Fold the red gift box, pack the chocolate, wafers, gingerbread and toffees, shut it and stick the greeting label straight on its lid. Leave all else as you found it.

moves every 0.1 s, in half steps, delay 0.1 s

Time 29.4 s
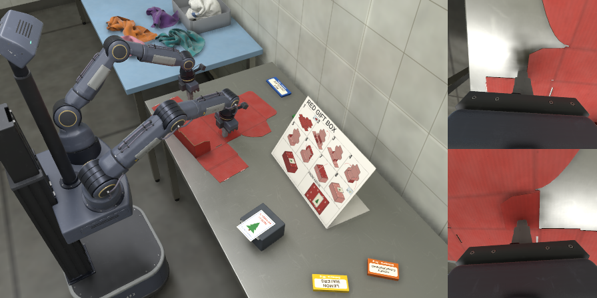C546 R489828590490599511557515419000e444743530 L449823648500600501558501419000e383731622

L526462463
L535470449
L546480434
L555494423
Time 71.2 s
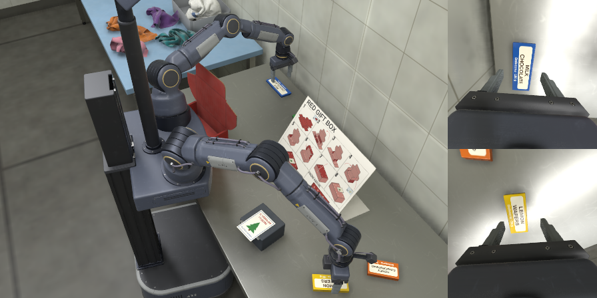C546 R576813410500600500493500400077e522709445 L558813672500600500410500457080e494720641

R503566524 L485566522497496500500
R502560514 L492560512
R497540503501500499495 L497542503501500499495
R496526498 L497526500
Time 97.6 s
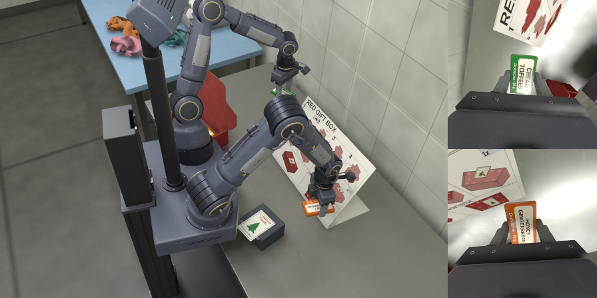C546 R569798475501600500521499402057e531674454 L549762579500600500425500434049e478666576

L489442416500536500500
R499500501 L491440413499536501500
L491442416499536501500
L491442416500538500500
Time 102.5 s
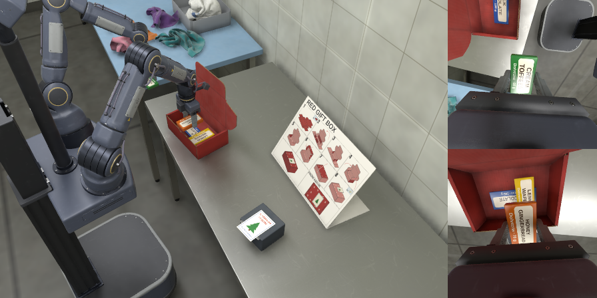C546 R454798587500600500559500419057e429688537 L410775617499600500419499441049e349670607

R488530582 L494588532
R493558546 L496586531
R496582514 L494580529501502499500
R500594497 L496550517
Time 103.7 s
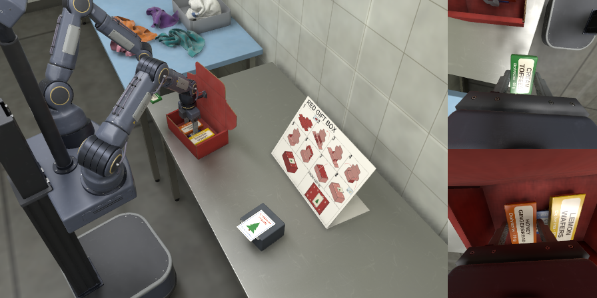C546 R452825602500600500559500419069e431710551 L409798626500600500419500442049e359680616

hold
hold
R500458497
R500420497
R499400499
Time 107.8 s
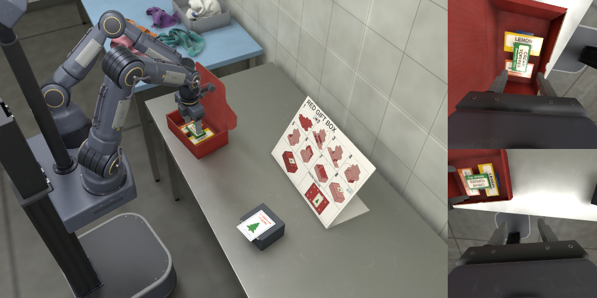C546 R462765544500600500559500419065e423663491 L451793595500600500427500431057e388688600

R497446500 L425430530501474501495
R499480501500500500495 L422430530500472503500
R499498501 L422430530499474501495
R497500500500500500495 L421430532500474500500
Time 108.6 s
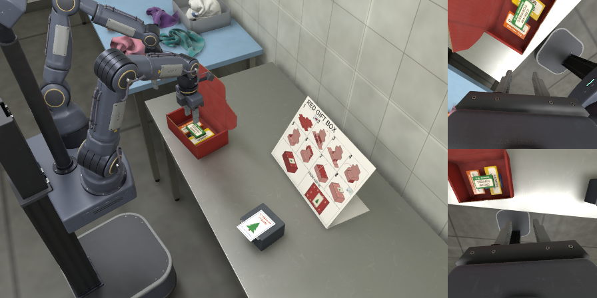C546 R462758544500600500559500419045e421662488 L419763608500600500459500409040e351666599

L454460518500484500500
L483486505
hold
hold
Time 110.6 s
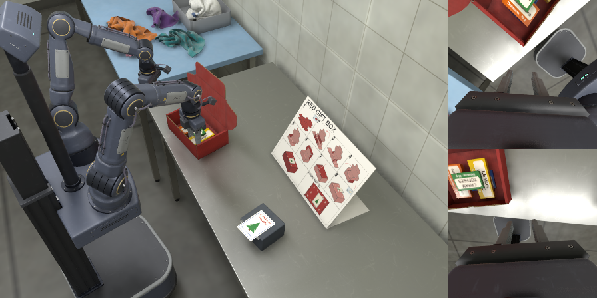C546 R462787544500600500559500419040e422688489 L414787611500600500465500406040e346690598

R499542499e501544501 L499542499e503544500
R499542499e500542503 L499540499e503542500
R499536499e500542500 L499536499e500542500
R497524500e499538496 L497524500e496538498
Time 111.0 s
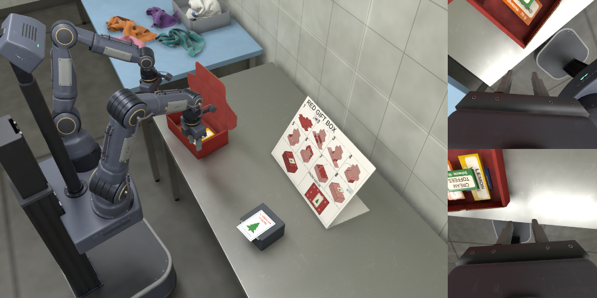C546 R462796544500600500559500419040e422697489 L414796611500600500465500406040e346699598

R499512499e497524497 L499512499e496524498
Re500508500
hold
hold
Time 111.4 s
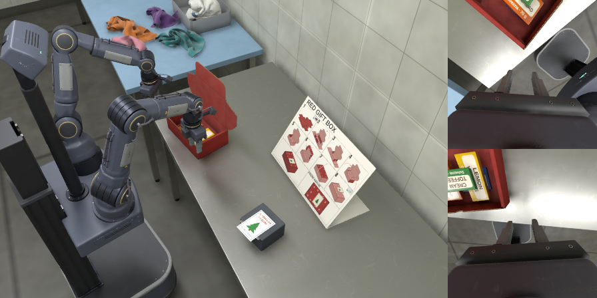C546 R462798544500600500559500419040e421702488 L414798611500600500465500406040e345704598

L497500500
hold
R506494500504490499500 L509484510500508500500
R515488502511478498500 L523464525499522499500
R522484504519468497500 L535452536497530497500
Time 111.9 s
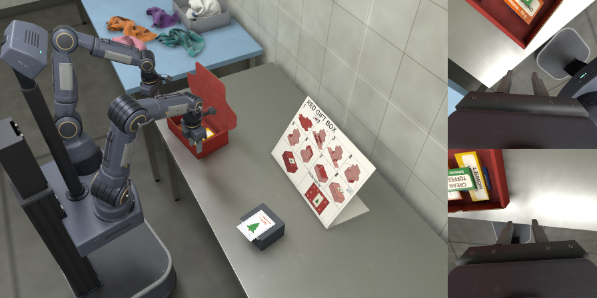C546 R462798544500600501561501421040e421702487 L414797612500600500463500407040e345704598

R522484504519466497500 L534450537497532497500
R522484504519466497500 L535448539499532496500
R521484505519468497500 L534450537499532496500
R521484502519468497500 L535450536497532497500
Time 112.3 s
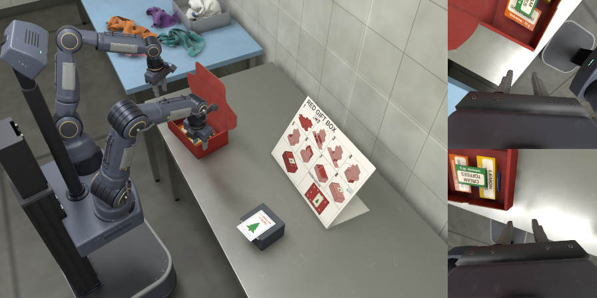C546 R467795545500599514578509438040e422702482 L422787620502600498443499418040e348706601

R522482504519466497500 L536450537497532497500
R522484504517466498500 L534450537499530496500
R522484504519466497500 L535450539499530496500
R522484504519466497500 L548464538499522499500
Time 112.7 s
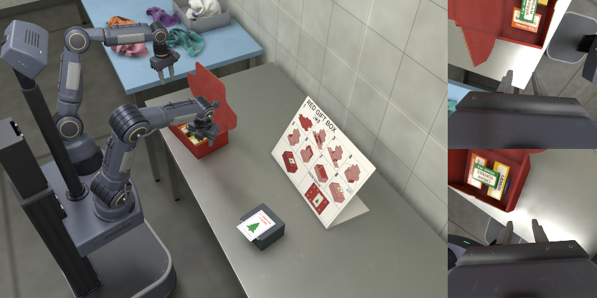C546 R472792546497596527591514460040e424703478 L430776628504600495426499433040e354710604

R522484504519466497500 L566484537500510500500
R522484504519466497500 L577498538
R521484502519468497500 L579502536
R522484504519466497500 L557502527
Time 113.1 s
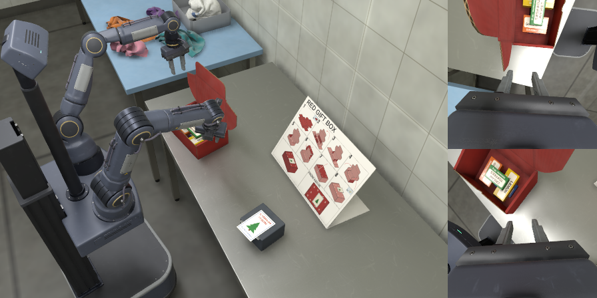C546 R477788547491592539598515486040e427704477 L443771636504600494419499441040e369718608

R522484504517466498500 L524500511
R520482504519466497500
R520482504519466497500
R522484504519466497500 L499500499
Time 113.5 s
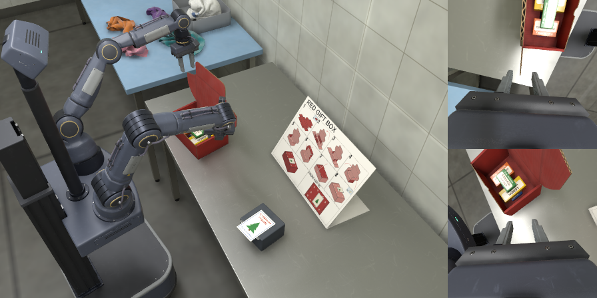C546 R482785548482586547598513512040e433707477 L450771639503600494419499441040e378725609

R524486505519466497500
R521484505519466497500
R521482505519468497500
R521484502517468498500
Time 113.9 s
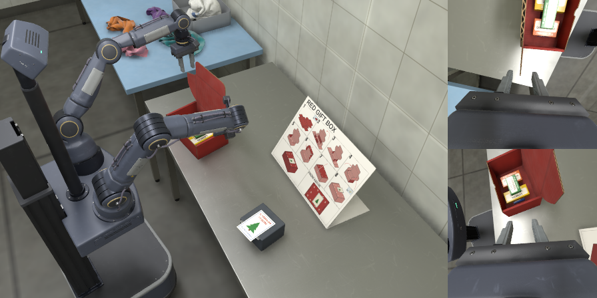C546 R488782549472580553592507538040e440712478 L451772639504600494419500441040e378725609

R521484505517468498500
R531490523511476498500
R546494548
R556498562501498499500
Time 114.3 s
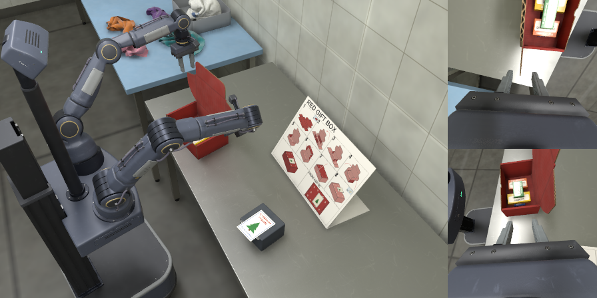C546 R494779551461575554582500558040e449719481 L450772639504600495419500441040e378725609

R556500565
R539500546
hold
R500496503
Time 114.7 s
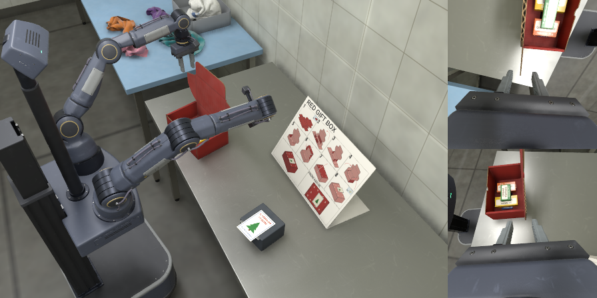C546 R505779563461575554581500559040e459730493 L451772639504600494419500441040e378725609

hold
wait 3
L497500500
hold
hold
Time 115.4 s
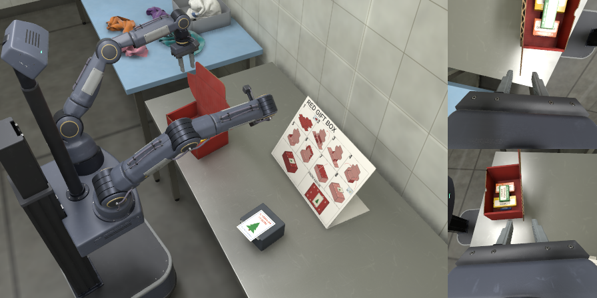C546 R505779564461575554581500558040e459731494 L450772639504600494419500441040e378725609

R488518514501500501493 L496524498500500500493
R476538527501500501486 L497550497500500500486
R470548535 L497562497
R473542533 L497558497
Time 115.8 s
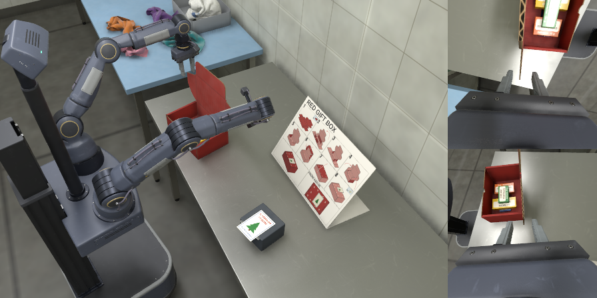C546 R502784567461574555581500558040e459731494 L450779639503600494419499441040e377725610

R482524519 L497534497500500497500
R491508505 L497512497
R497498500
R497498500500500500474 L499498499500500500474
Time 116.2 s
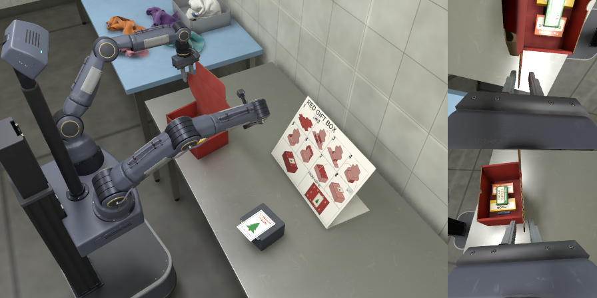C546 R499789571461574555581500558026e459731495 L450785639504600494419500441026e375725611

hold
hold
hold
R497498497500502500500 L496498498500498500500
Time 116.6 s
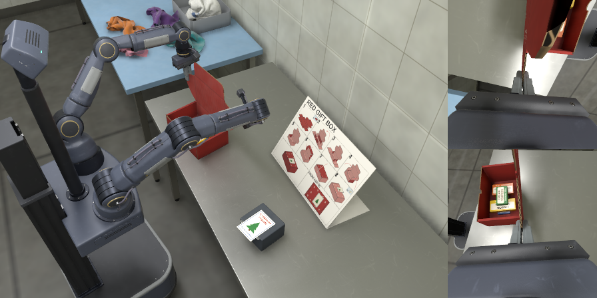C546 R499789571461574555581500558002e459731495 L450785639504600494419500441002e375725611

R492498494500514500500 L492498494500486500500
R486498491500530500500 L488498489500472500500
R482498489500536500500e459448470 L485498487501464499500
R481498491500536500500e457452474 L484498485501462499500
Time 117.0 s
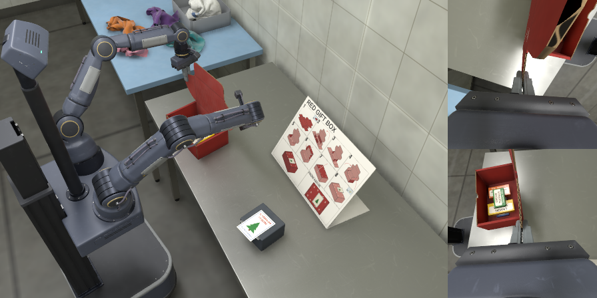C546 R498789570469574560589500546002e455726491 L449785637505600495428500431002e374723610

R479498492501538499500 L485498484501462499500
R478500493501538499500 L485500484501462499500
R478500493501536499500 L487500482502462496500
R476500495503536497500 L487500482502462496500
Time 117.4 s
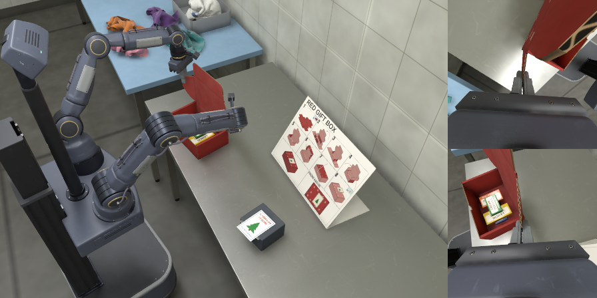C546 R494789569488573567598498520002e446716485 L446785634508600498450502413002e369718607

R476500495503536497500 L490500482502462496500
R476500497503536497500 L490500482502462496500
R477502499504536496500 L490502480503462494500
R476502500504534496500 L490502480502464493500
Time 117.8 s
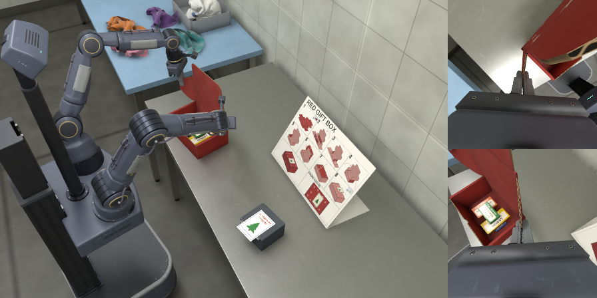C546 R489789568509571570600496492002e436709480 L444786630512599502476505403002e365713604

R476504500507534496500 L491502478502464493500
R476504500507536496500 L492502480503464492500
R476504503507534496500 L494504478502464490500
R477504505509534498500 L494504478502464490500
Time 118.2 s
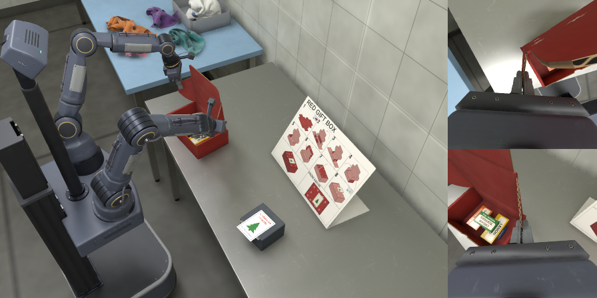C546 R485790568530567568594493465002e430705477 L443787626517598507502507400002e361709599

R477506505510534496500 L494504478501464489500
R477506505512534495500 L495504480501464489500
R477506505512534495500 L497506479502464487500
R478508506513534496500 L497506479499464487500
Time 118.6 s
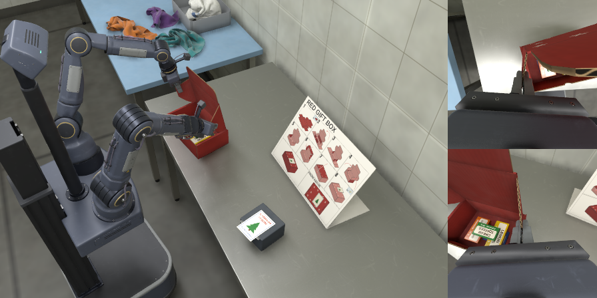C546 R480792569550560563581494442002e426704480 L442788622523596513529506405002e357706595

R480508508513532496500 L497506479499466487500
R480508508514532495500 L500506479501466486500
R481508509516532497500 L500506479499466484500
R481510506516530494500 L499508482501468483500
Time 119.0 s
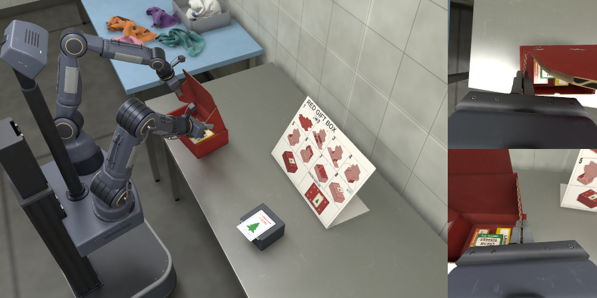C546 R477793571566552554564498423002e427704487 L442790617528594520553502415002e355704590

R486516499518520487500 L492514485508480479500
R486522494519508480500 L486520488515492475500
R488524489518500475500 L482522489520498474500
R489524491518500475500 L485522489518500475500
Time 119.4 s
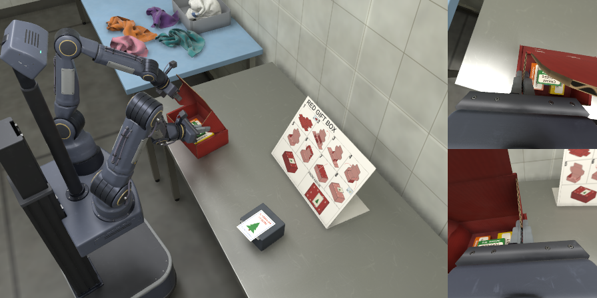C546 R474797571577536552555502416002e431708498 L441794614541586530562498422002e352701585

R492524494517500480500 L488522492517500480500
R493520495514502482500 L490522492514498482500
R495518494512500484500 L492518491511498485500
R496512496509500489500 L492510494508498490500
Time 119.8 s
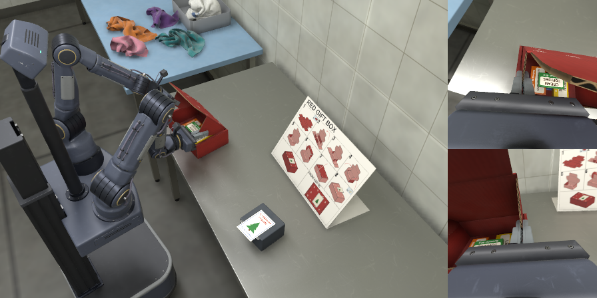C546 R472801570582518555555503417002e438717512 L439798613554574539562497421002e354699572

hold
R497502500
hold
L497500500499500501520
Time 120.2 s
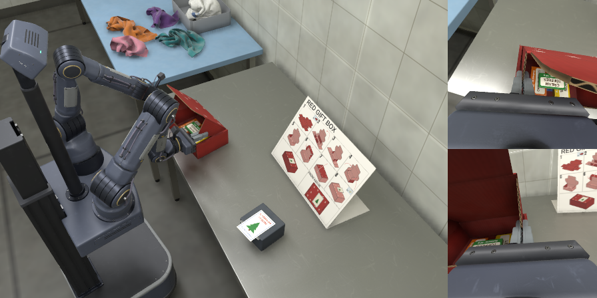C546 R472802569582514555555504417002e440721517 L438799612556572541562497421002e360701556

hold
hold
hold
L496498498
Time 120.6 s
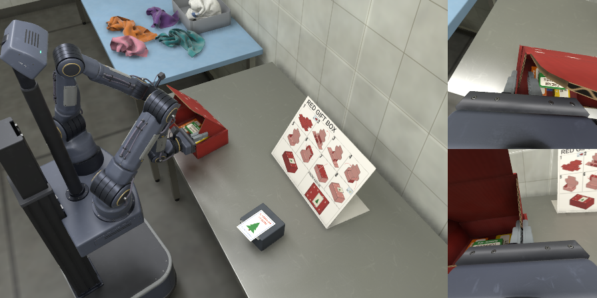C546 R472802569582513555555503417002e440721517 L438799612556572541562497421022e360701558

L478474485
L456444467
L449444479504506507500
L459466508506514522505
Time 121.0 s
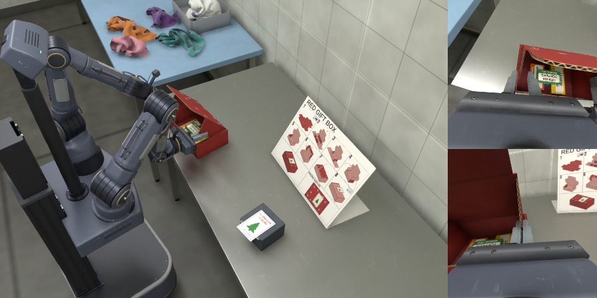C546 R472802569582513555555503417002e440721517 L432792608556572541561497421022e347697565

L467480530507518529500
L469482534507522531508
L467482532508524530500
L467482535507524529510
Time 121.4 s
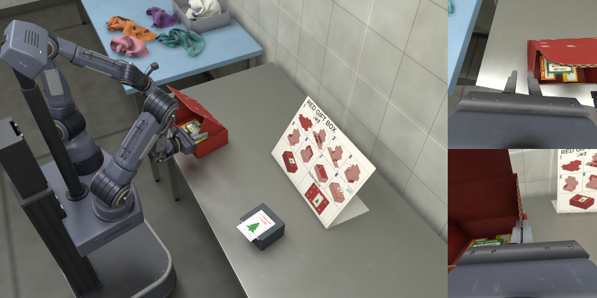C546 R472802569582513555555503417002e441721517 L425787614546580538549513414028e334698580

L468478537504524529500
L471472537504524529503
L479462530506526527500
L489454526506528527500
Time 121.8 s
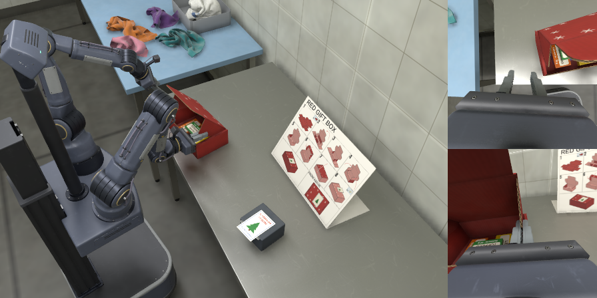C546 R472802569582513555555503417002e441721517 L419781623534588533526525407035e329699585

L501446518504528526500
L512442511503528524505
L521440505503528524500
L525440501502530523503
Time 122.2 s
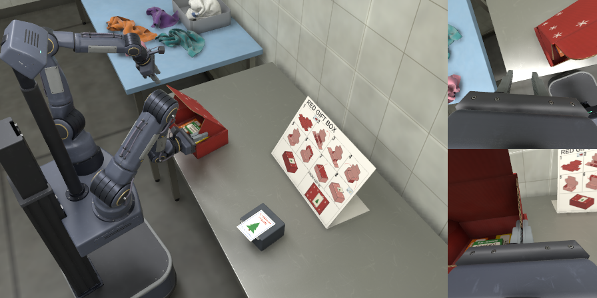C546 R472802569582513555555503417002e441721517 L421769626524593529501530405040e334699585

L529440496503532521500
L533442489503532519500
L542456475502532517500
L549472461502534514505
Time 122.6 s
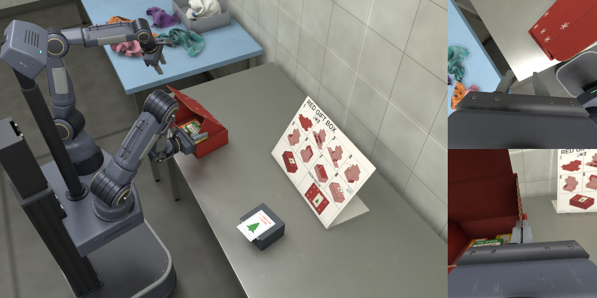C546 R472802569582513555555503417002e440721517 L427759625518595526478530407043e341699584

L553486452502536511500
L552498445502536509503
L551508440503536506500
L551510440506536503500
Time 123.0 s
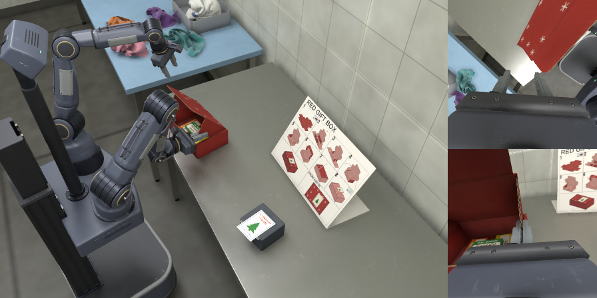C546 R472802569582513555555503417002e440721517 L439757612516596523449528419051e353701582

L553508439506536500500
L551508440506536497505
L551510440507536493500e518504481
L550508442509534489500
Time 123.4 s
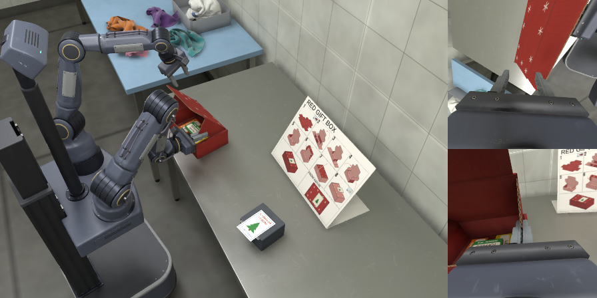C546 R472802569582513555555503417002e440721517 L449759601522595522432532434056e358702580

L535504458506524492500
L515502481
hold
hold
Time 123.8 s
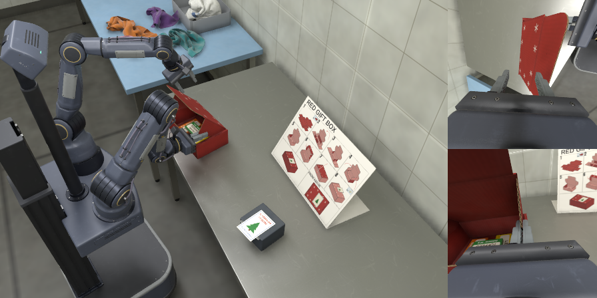C546 R472802569582513555555503417002e440721517 L455760594529593522425537446056e360702577

L481512488500500497500
L467528476
L466532474496500504500
L473530479489500512500
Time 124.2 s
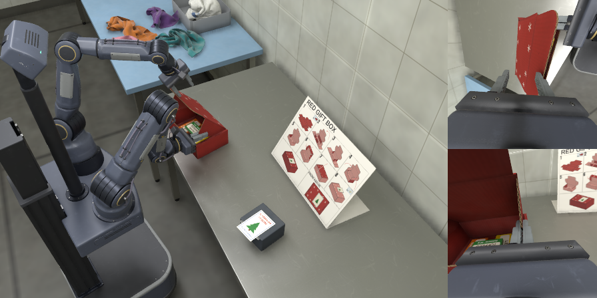C546 R472802569582513555555503417002e440721517 L451764591530593522425538446056e356701577

L475538482488500516500
L477548483488500519500
L482556489488500519500
L492560497489500515500
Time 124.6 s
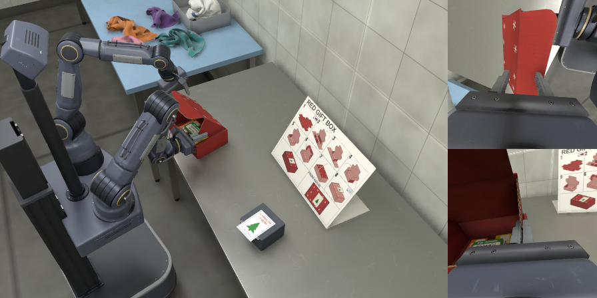C546 R471803569582512556556504417002e441722518 L447772588520597514422524443055e358701578

L503560503491500511500
L512554511494500508500
L522544518
L524536521
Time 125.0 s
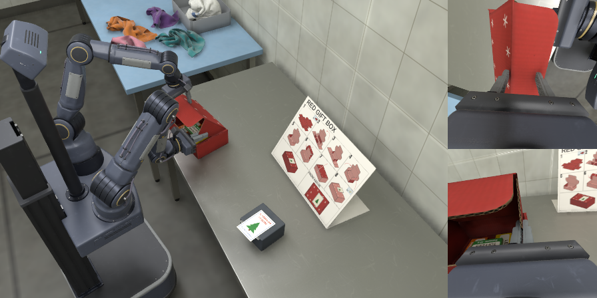C546 R472803569582514555555503417002e441721517 L449783589512599508420515442057e365704580

L524530521503500497500
L522522518505500493488
L518514514506500492500
L511506509509500489477
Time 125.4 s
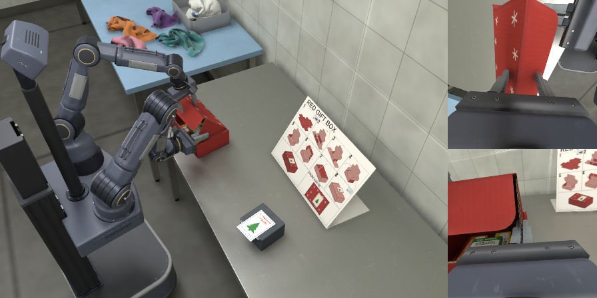C546 R472803569583515554554502416002e440721517 L454787593515598510420518442057e370707581

L507504507509500486500
L504502504508500488500
L501504501505500493500
hold
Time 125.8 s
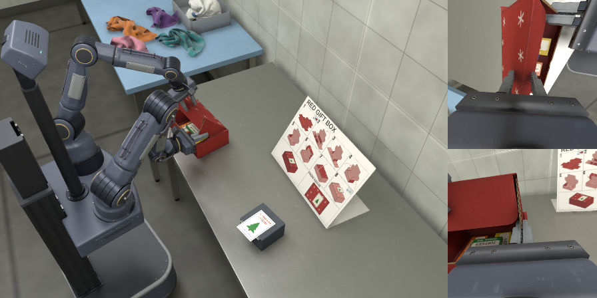C546 R472803569583515554555503416002e440721517 L455788594523596516422528444035e368706580

hold
L499502499500500500496
hold
hold
L499504499
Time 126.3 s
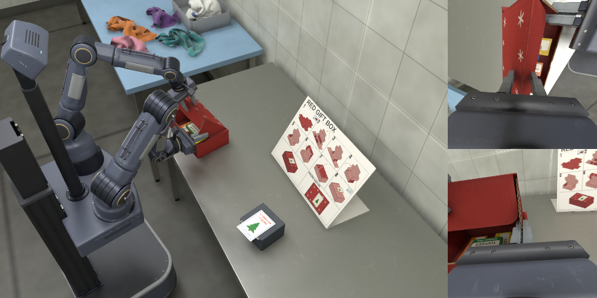C546 R472803569583515554555503416002e440721517 L455788594523596516422528444033e367705579

R497496500503498497518
hold
L499504499500500500496
L499502499500500500509
R499500499
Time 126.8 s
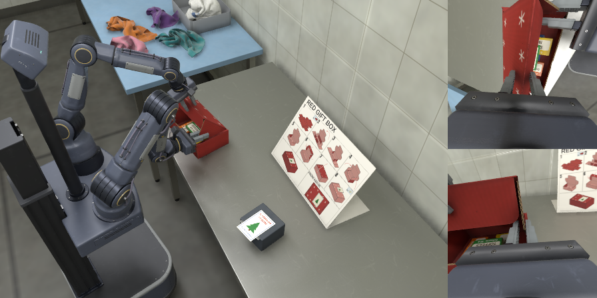C546 R472802569582514555555503417020e440721517 L455788594523596516422528444030e368705579

hold
hold
L499498499
hold
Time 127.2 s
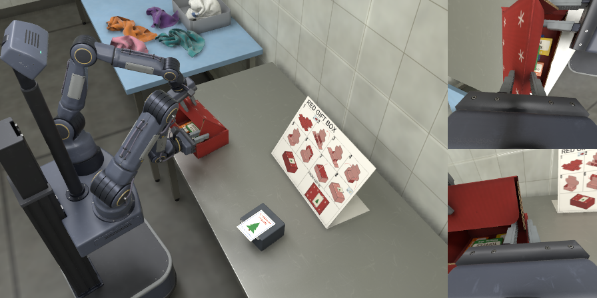C546 R472803569582513555556503417020e441721517 L455788594523596516422528444032e368705579

hold
hold
hold
R462492475 L500502500
R437486449499500501500
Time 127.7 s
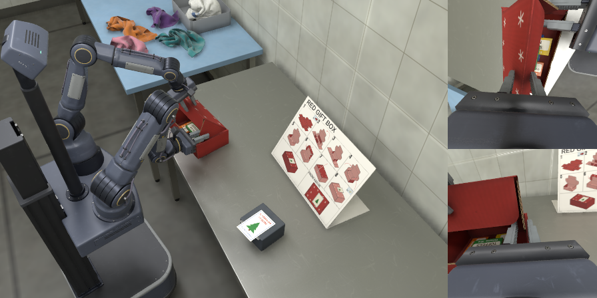C546 R471802569582513555555503417020e441721517 L455788594523596516422528444033e367705579

R472482431 L500504500
R530480426497500500503 L500506500503498500500
R548478440487492498500 L493514495510498491500
R537472461476484497505 L486524491517500480500
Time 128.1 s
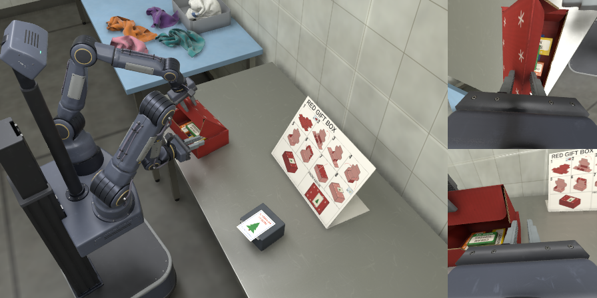C546 R470798554581516557557500418020e439714504 L455789594525595519423532444032e367705578

R524470473468478497500 L481530488518500473500
R524470476465478497507 L482532489518500473500
R527470473468478497500 L485532489520500474500
R528470474468478497503 L486532491520500474500
